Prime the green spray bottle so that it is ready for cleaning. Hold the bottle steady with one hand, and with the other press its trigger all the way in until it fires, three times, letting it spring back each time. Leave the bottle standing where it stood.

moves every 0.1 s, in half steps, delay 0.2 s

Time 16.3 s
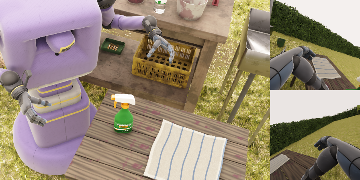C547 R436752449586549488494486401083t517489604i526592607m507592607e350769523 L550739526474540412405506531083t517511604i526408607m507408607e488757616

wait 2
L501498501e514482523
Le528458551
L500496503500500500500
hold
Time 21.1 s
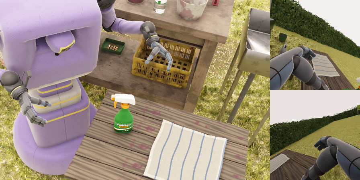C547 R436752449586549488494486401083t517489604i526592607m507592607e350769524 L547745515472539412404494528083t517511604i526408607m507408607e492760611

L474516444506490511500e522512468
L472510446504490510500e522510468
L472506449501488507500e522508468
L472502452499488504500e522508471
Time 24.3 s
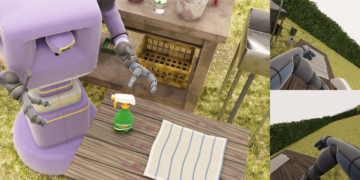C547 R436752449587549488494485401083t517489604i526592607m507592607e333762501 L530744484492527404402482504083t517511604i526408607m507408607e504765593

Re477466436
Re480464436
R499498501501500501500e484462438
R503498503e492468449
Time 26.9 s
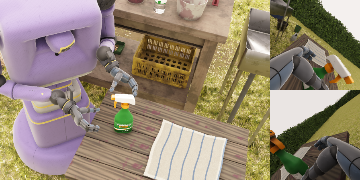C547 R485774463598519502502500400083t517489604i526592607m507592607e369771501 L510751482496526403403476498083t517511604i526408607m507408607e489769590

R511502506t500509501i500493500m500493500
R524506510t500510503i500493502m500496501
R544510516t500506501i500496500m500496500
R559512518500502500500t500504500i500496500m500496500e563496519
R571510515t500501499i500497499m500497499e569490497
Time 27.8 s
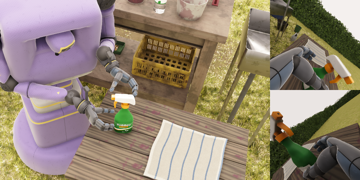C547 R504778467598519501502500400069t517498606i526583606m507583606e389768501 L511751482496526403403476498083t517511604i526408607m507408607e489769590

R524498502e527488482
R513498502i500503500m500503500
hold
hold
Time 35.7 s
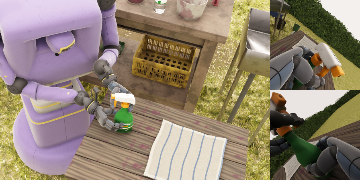C547 R511778467598519502502500400044t517512606i526571606m507572606e394766498 L509755464496526403403477498054t516489605i526419607m507419607e495770573

Lt503475491i500528494m500519497
Lm500520497
Lt505475491i500527494
Lm500517497
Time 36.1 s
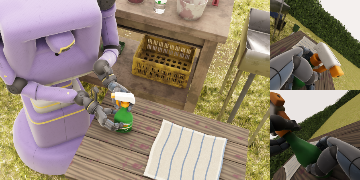C547 R510778467598519502502500400044t516512606i526571606m507571606e394766498 L509755464497526403403478497036t514477604i526425606m507425606e496770573

Lt505480494i500519496m500512498
Lt502493499i500506500m500504500
Lt500501500i500499500m500499500
Lt500503500i500497500m500497500
Lt501503500i500496500m500496500
Lt503515500i500495500m500492500
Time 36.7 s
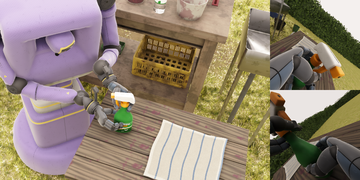C547 R510778467598519502502500400044t516512606i526571606m507571606e394766498 L509755464496526403403478498044t513482605i526422607m507422607e495770573

Lt505515500i500499500m500492500
Lt505515500i500503500
Lt503508500m500495500
Lt501500500m500495499
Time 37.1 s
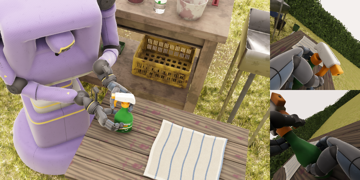C547 R511778467598519502502500400044t517512606i526571606m507571606e394766498 L508755464496526403403477498067t516498605i526416607m507416607e495770573

Lt500496500m500494499
Lt499496500
hold
Lt499493500i500506500m500497500
Lt500487500i500512500m500499500
Lt500487500m500499500
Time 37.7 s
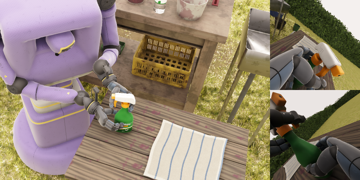C547 R511778467598519502502500400044t517512606i526571606m507571606e394766498 L509755464496526403403476498068t517499605i526415606m507415606e495770573

Lt500498500i500512500m500499500
Lt500502500i500512500
hold
hold
Li500511500
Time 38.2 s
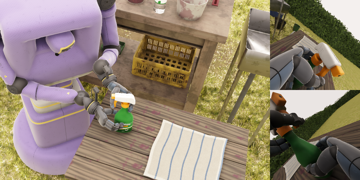C547 R511778467598519502502500400044t517512606i526571606m507571606e394766498 L509755464496526403403476497062t516496605i526418607m507418607e495770573

hold
Li500503500m500499500
Lt501486500i500508500m500504500
Lt502473497i500518498m500509499
Lt503463493i500526496m500514499
Lt503468493m500515499
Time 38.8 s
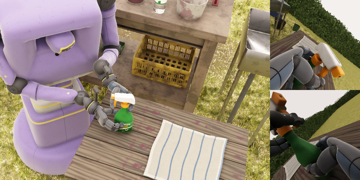C547 R511778467598519502502500400044t517512606i526571606m507571606e394766498 L509755464496526403403476498056t516491606i526419607m507419607e495770573

Lt504472491i500528494m500519497
Lt504476491i500528493m500520496
Li500528493m500520496
Lt504482495i500521496m500515498
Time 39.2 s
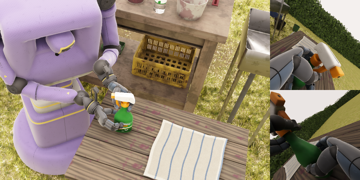C547 R511778467598519502502500400044t516512606i526571606m507571606e394766498 L509755464497526403403478497037t515478604i526426606m507426606e496770573

Lt502493499i500506500m500504500
Lt501501500i500497500m500497500
Lt501503500i500495500m500495500
Lt501503500i500495500m500495500
Lt503517501i500492500m500489500
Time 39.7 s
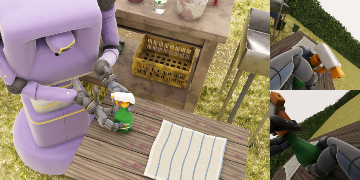C547 R511778467598519502502500400044t516512606i526571606m507571606e394766498 L509755464496526403403478498046t513483605i526422607m507422607e495770573

Lt504518500i500497500m500490500
Lt505519499i500501500m500490500
Lt503508499m500498500
Lt501500500m500503500
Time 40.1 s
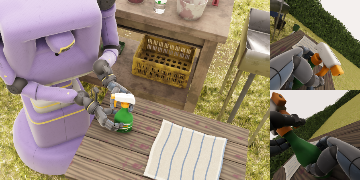C547 R511778467598519502502500400044t517512606i526571606m507571606e394766498 L508755464496526403403476498072t516500606i526413607m507413607e495770573

Lt499496501m500505500
hold
Lt499498500
Rt503524495i500484497m500492499 L497496503t500504500i500497500m500497500
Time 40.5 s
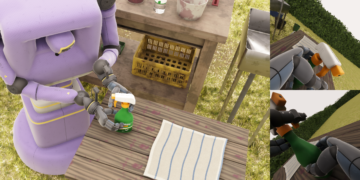C547 R511778467598519502502500400044t517512606i526571606m507571606e394766498 L509755464496526403403476497072t517503606i526416607m507416607e495770573

Rt501508499i500495499m500497500 L498494516m500496500
Rt500499500i500501500m500501500 L500490531m500496500
Rt500497500i500503500m500503500 L502484551
Rt500495500i500505500m500505500 L508482568m500499500e518490561
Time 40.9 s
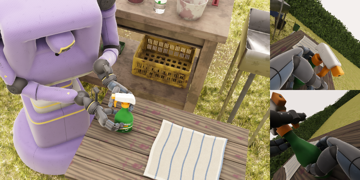C547 R511778467598519502502500400046t517511606i526572607m507572607e394766498 L509754466496526403403476498077t517506606i526414607m507414607e495770576

Rt500482499i500517500m500517500 L524488577e531482578
Rt500481499i500515500m500517500 L537492578499500499500e537474584
Rt500486499i500510500m500510500 L536496563e533472571
Rt500496500 L526498541e523476547
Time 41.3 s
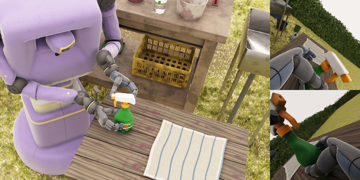C547 R511778467598519502502500400066t517501606i526582607m507582607e394766498 L512752481496526403403476498078t517507605i526413607m507413607e501766592

L511498520
R496496501
R483494500e486502486
R469494500e469504477
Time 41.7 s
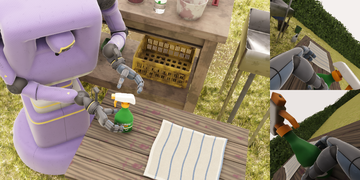C547 R511778467598519502502500400081t517492605i526588607m507588607e394766498 L517752489496525403403476498078t517507605i526413607m507413607e504763599

R449490499e449512488
R431486500e434516498
R418482502e419512495 L499496501
R415476502e415506490
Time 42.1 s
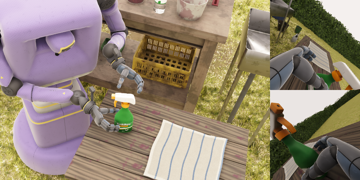C547 R503777467598519502502500400081t517492605i526588607m507588607e383768495 L517752489496525403403476498078t517507605i526413607m507413607e504763599

R421470502e422502489
R428470500e431498489
R445476501
R463482500499500499500
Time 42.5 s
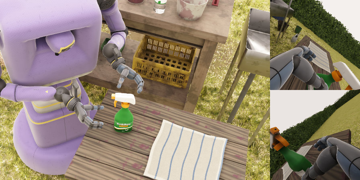C547 R485772466598519502502501400081t517492605i526588607m507588607e366769493 L517752489496525403403476498078t517507605i526413607m507413607e504763599

R482490501
hold
hold
hold
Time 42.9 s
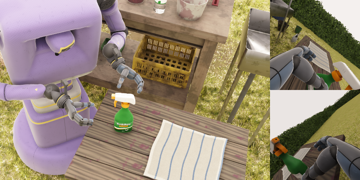C547 R478769466598519502502500400081t517492605i526588607m507588607e361768492 L517752489496525403403476498078t517507605i526413607m507413607e504763599

hold
hold
hold
hold
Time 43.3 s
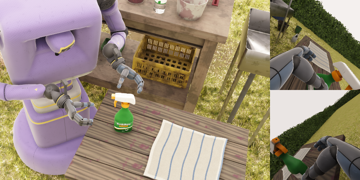C547 R478769466598519502502500400081t517492605i526588607m507588607e361768492 L517752489496525403403476498078t517507605i526413607m507413607e504763599

hold
hold
hold
hold
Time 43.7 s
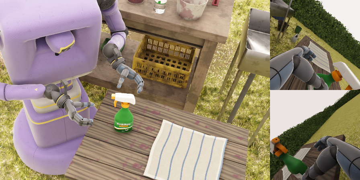C547 R478769466598519502502500400081t517492605i526588607m507588607e361768492 L517752489496525403403476498078t517507605i526413607m507413607e504763599

done
